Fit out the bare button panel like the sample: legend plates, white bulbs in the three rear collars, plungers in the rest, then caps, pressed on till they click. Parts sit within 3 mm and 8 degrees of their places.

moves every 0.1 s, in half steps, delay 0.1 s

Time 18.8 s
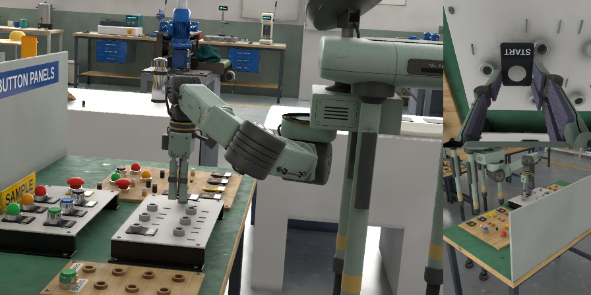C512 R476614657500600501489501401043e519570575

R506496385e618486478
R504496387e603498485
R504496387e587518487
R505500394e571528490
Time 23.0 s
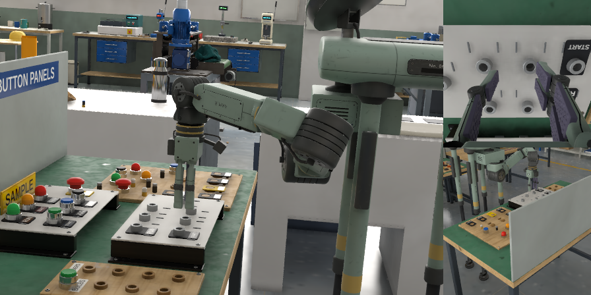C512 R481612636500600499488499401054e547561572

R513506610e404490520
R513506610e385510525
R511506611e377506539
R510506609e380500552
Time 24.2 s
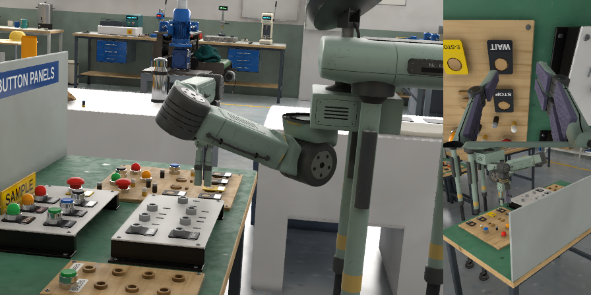C512 R490617706500600499488499401054e478559615

R501530527
hold
hold
hold
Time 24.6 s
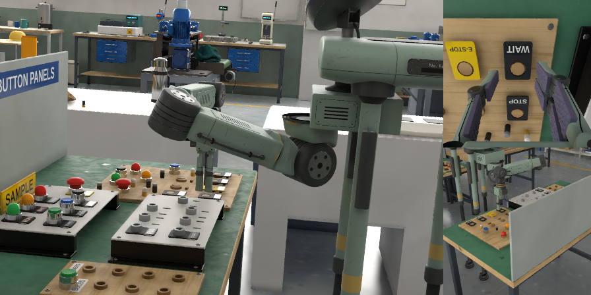C512 R490622712500600500488500401054e473562623

hold
R500512500
R500524500
R499528498
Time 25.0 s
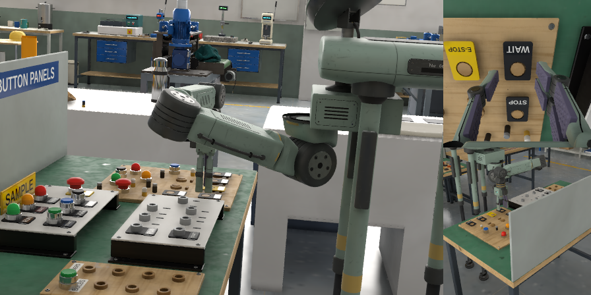C512 R490624712500600500488500401054e473562623

R499522498500498500500
R500512500
hold
R500502500
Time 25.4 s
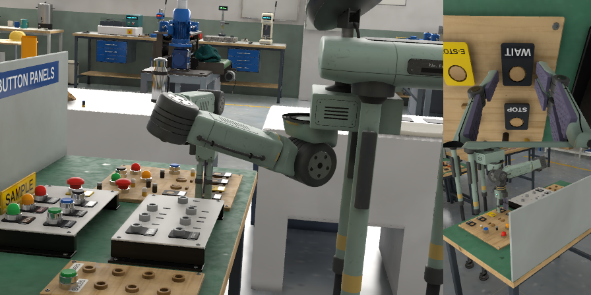C512 R490628711500600500489500401054e472564623

hold
R500500500
hold
R500500500500500500460
R500500500500500500460
R500500500500500500460
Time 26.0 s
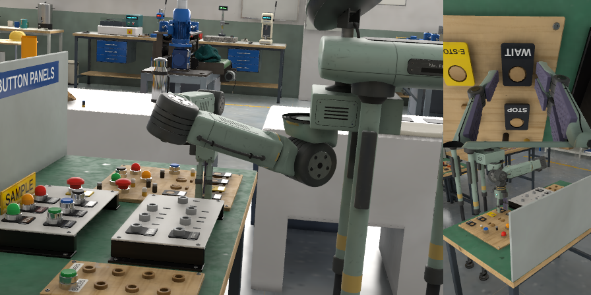C512 R490628711500600500489500401053e472564623

R500500500500500500460
R500500500500500500490
R500500500500500500490
R500500500500500500490
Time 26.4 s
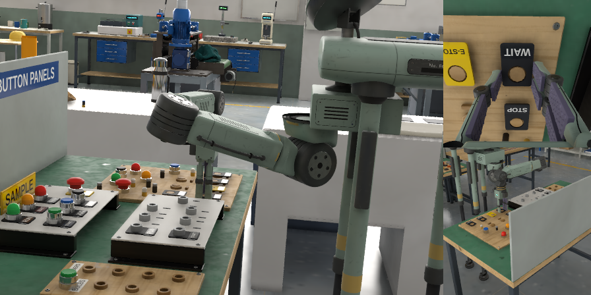C512 R490628711500600500489500401043e472564623

hold
R500494500
R500482500
R495466491
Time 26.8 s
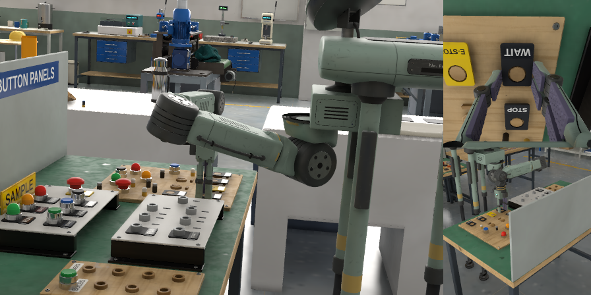C512 R490628711500600500489500401043e472564623

R489452476
R481450454
R471460428
R464478413
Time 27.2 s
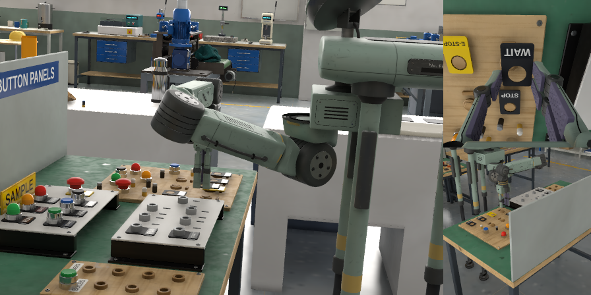C512 R488618706500600500489500401043e476562616

R463488409
R464494406
R462498407e563524425
R461498406e578496431
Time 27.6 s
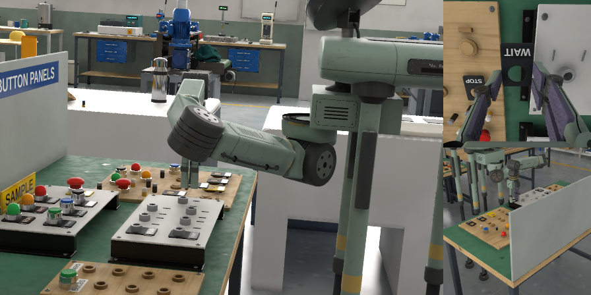C512 R480615686500600501489501401043e487568597

R461498406e580494437
R462498407e570508447
R462498407e575494456
R462498407e571490464
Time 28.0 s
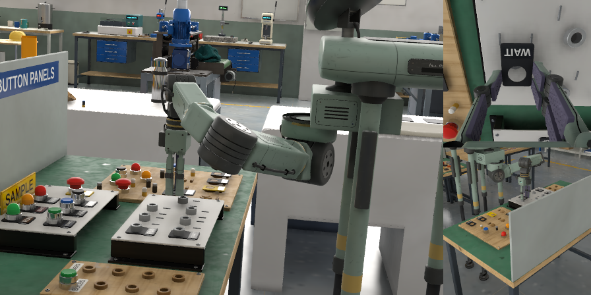C512 R472614666500600501489501401043e504570583

R462496407e564500467
R462498407e561492474
R461500406498500501500e556488481
R466500415e542500485
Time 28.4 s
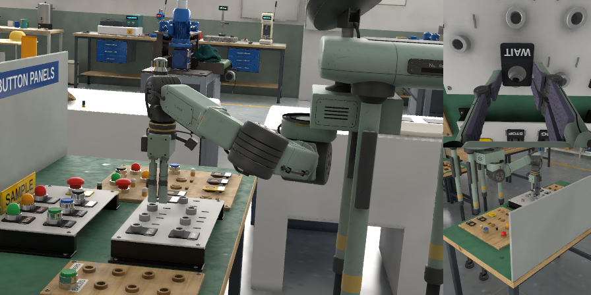C512 R463614646501600501489501401043e519568576

R470506427
R480510452
R491512479
R499510498
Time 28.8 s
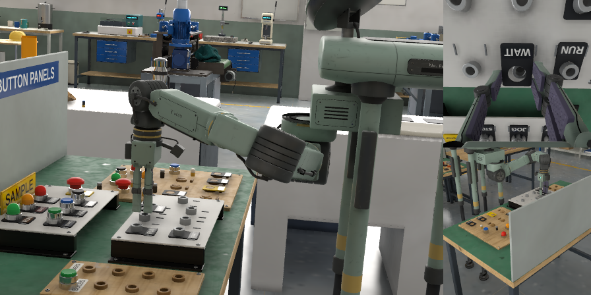C512 R457615630500600501489501401043e525570573

hold
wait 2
R500500500
R500502500
R500506500
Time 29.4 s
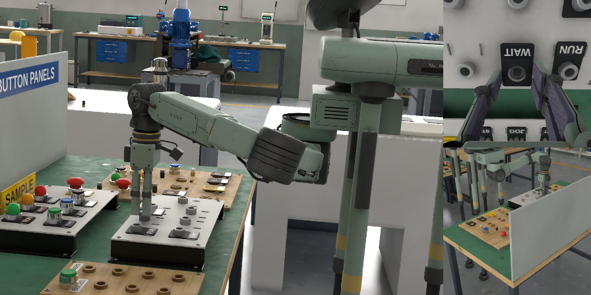C512 R457616630500600500489500401043e525571573

R500508500
R500510500
R500510500
R500510500
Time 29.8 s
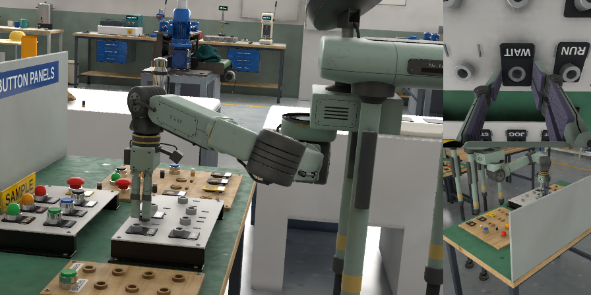C512 R457618630500600500489500401043e525572572

R500510500
R500510500
R500510500
hold
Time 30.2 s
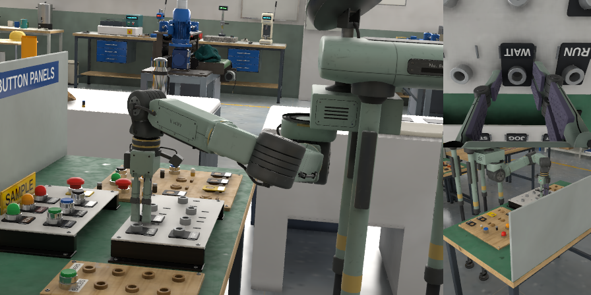C512 R457620630500600500489500401043e525573572

R500502500
hold
hold
R500500500500500500511
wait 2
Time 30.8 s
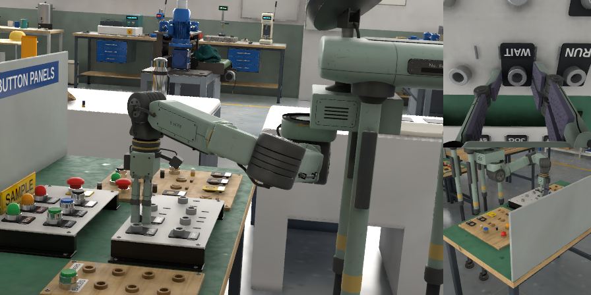C512 R457621630500600500489500401043e525573572

hold
hold
hold
R500492500
R500478500
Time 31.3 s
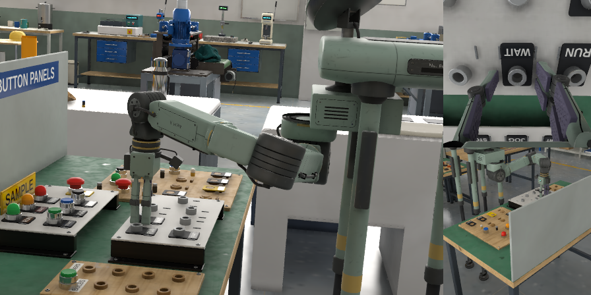C512 R457621630500600500489500401054e525573572

R503466513
R511460540
R519466566
R528480590
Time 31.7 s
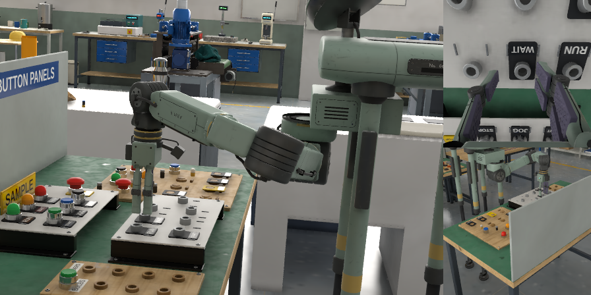C512 R458615632500600500489500401054e524570573

R531496600
R532504605e448468534
R532508605
R531510603
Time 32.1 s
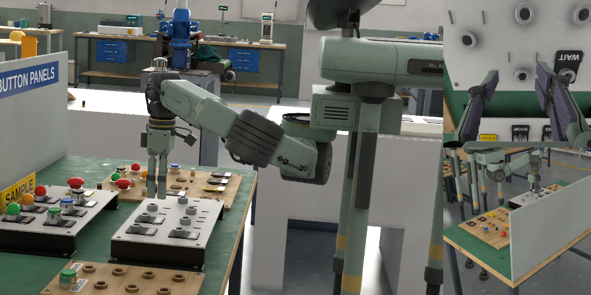C512 R464612651500600500489499401054e514563580

R531510603
R531510603e424494558
R533510606e415506567
R531510603e420502573
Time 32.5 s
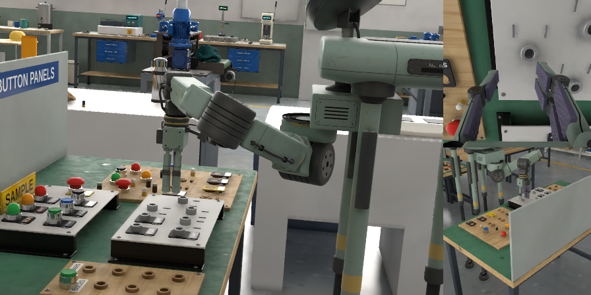C512 R472614677500600499489499401054e498558591

R531508603e418514583
R532508608e422510595
R531510603
R531508603e443502602
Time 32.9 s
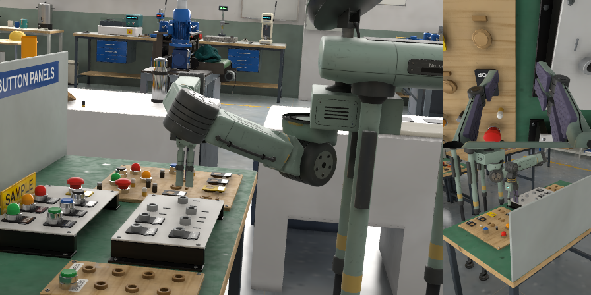C512 R478616700500600499489499401054e481559610

R531508603e445518608
R531510603e458510608
R531508603
R532508605
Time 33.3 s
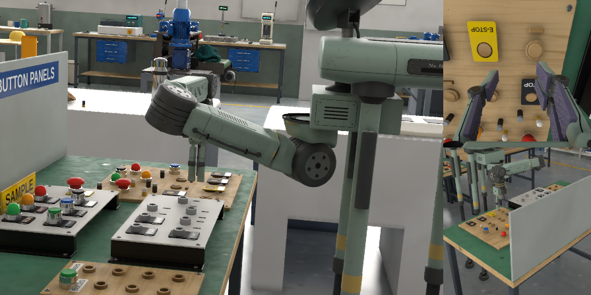C512 R485618723500600499489499401054e469560634

R531510603
R530512599
R527512588
R518512565
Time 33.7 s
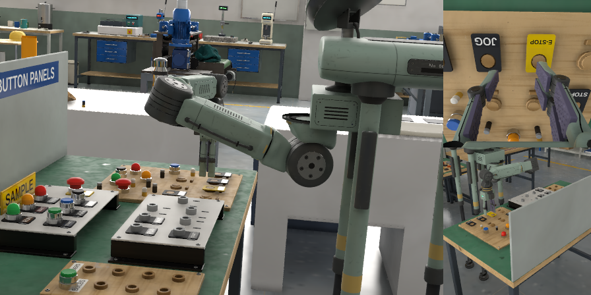C512 R491620742500600499489499401054e467559659

R510510535
R503504513
hold
hold
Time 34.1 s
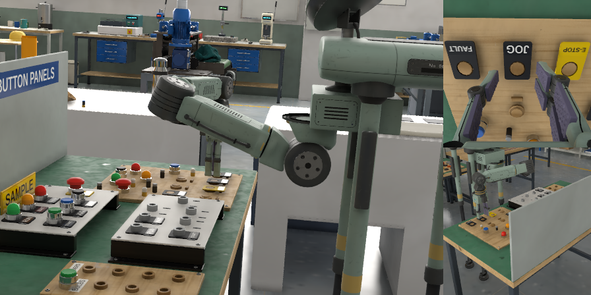C512 R495622755500600499489499401054e467560669

R500500500
R500506500
R500518500
R500526500
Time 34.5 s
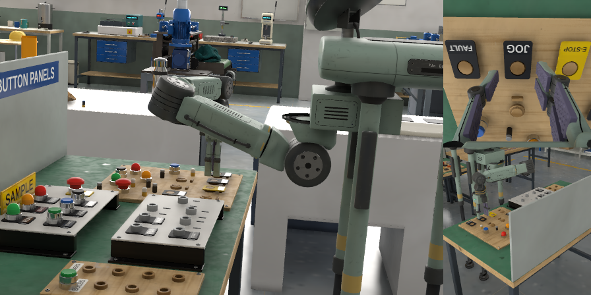C512 R495623755500600500489500401054e467560669

R500526500
R502518499
hold
R500502500
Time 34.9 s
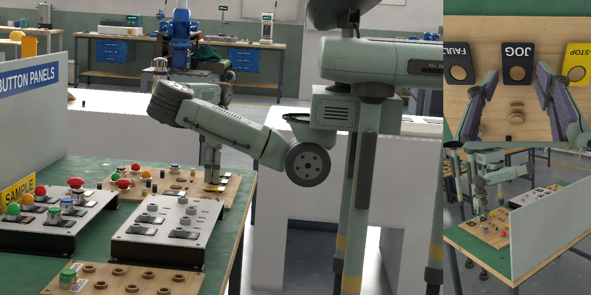C512 R495628755500600500489500401054e466562669

hold
hold
R500500500500500500460
R500500500500500500460
R500500500500500500460
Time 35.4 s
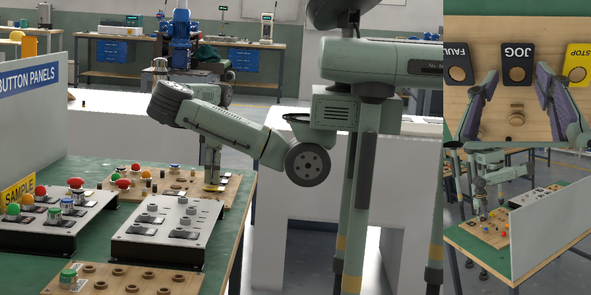C512 R495628755500600500489500401053e466562669

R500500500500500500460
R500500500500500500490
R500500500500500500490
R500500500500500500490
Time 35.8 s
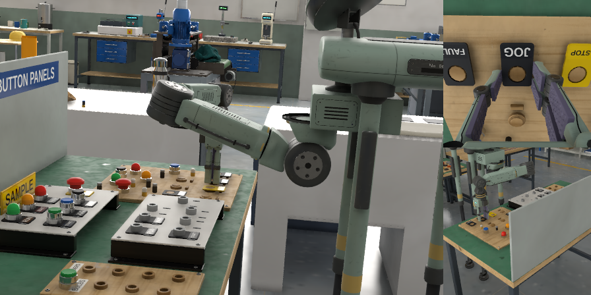C512 R495628755500600500489500401043e466562669

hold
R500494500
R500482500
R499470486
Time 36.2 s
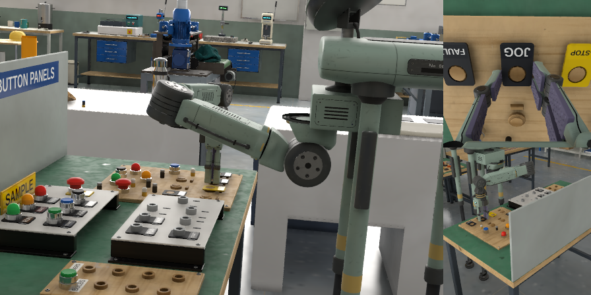C512 R495628755500600500489500401043e466562669

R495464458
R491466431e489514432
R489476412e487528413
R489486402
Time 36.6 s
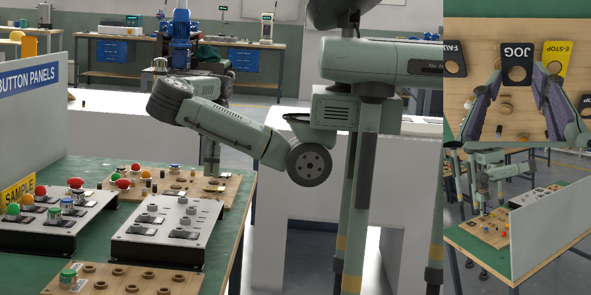C512 R494620746499600501489500401044e466561660

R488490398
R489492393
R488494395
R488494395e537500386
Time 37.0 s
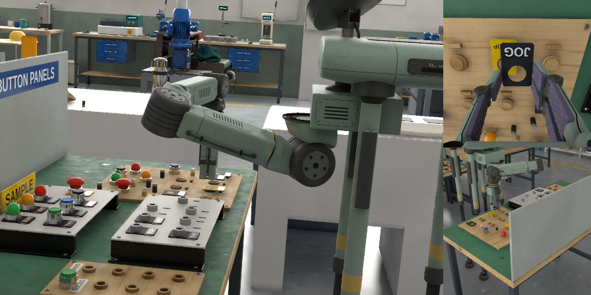C512 R492618724499600501489501401043e467564637

R488494395e546502384
R488494395e551516391
R489494396e555528395
R487494393
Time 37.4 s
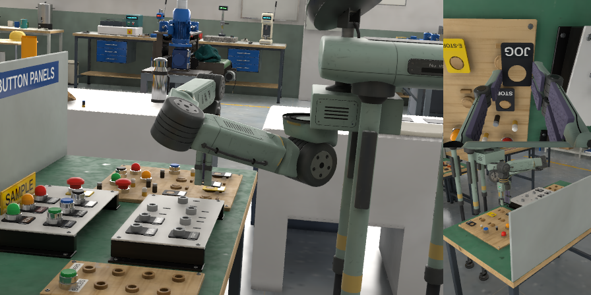C512 R489616702499600501489501401043e476566612

R488494395e577522401
R488494395e598498404
R488492395e613486410
R488492395e623482420
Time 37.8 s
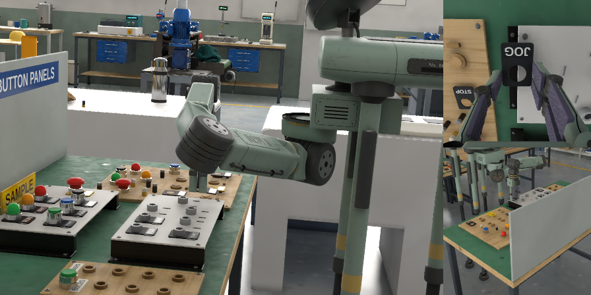C512 R486615679500600501489501401043e494571590

R488494398e617496435
R488494395e620496445
R488494395e621486460
R488494398e611486473
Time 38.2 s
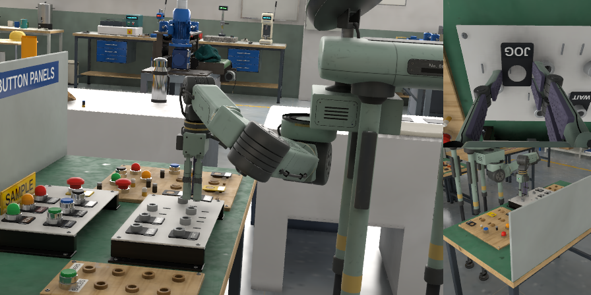C512 R484613656500600501489501401043e521570574

R486496396e605492481
R488502407e587492490
R491510421e563504493
R493514447
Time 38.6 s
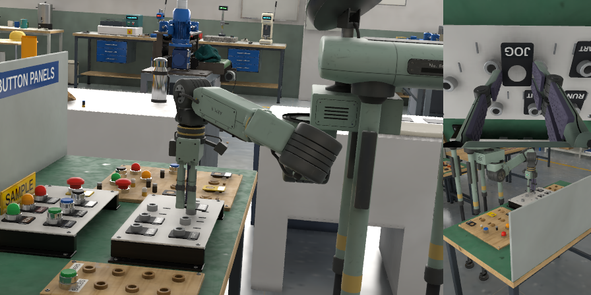C512 R481613634500600501489501401043e543568570

R497516477
R498512497
hold
hold
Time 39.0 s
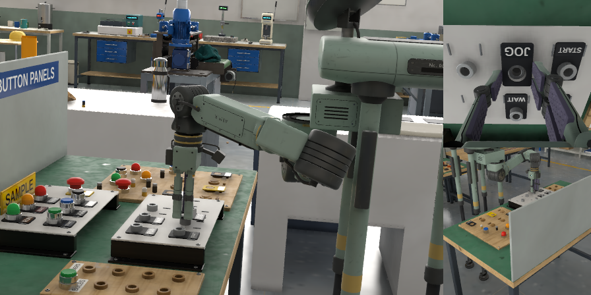C512 R481616627500600500489500401043e548571569

hold
R500502500
R500504500
R501506502
R501508502
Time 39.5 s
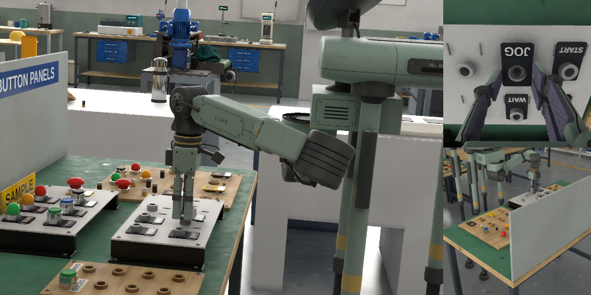C512 R481616627500600500489500401043e548571569

R500510500
R499512498
R500500500
hold
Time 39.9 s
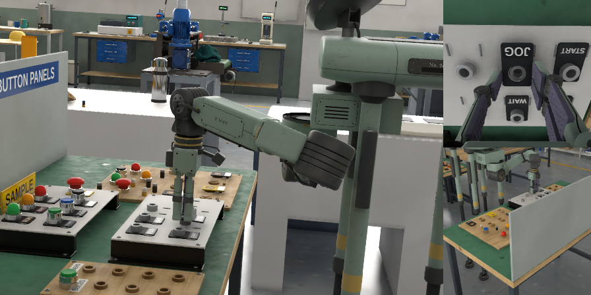C512 R481617627500600500489500401043e548571569

hold
hold
hold
hold
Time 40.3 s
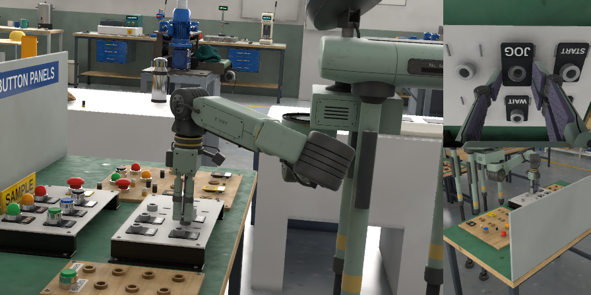C512 R481617627500600500489500401043e548571569

R497500500
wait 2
R500502500
hold
R500506500
R500508500
R500500500
hold
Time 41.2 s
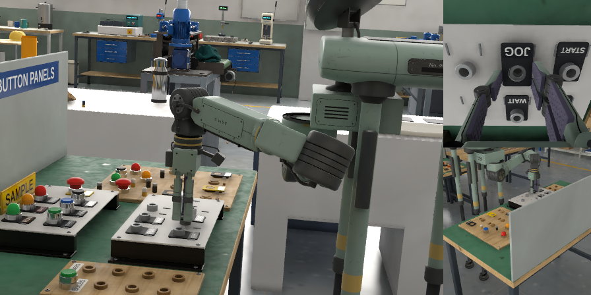C512 R481617627500600500489500401043e548571569

hold
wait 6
R502502499
hold
R500504500
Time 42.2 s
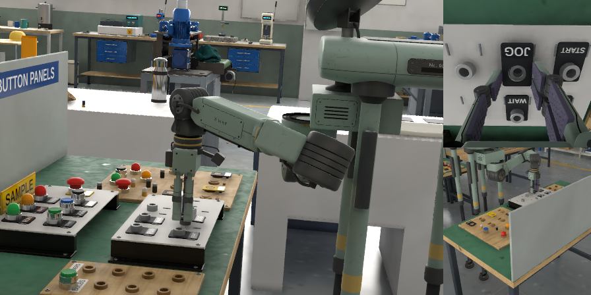C512 R481617627500600500489500401043e548571569

R498506501
R498510501
R500500500
hold
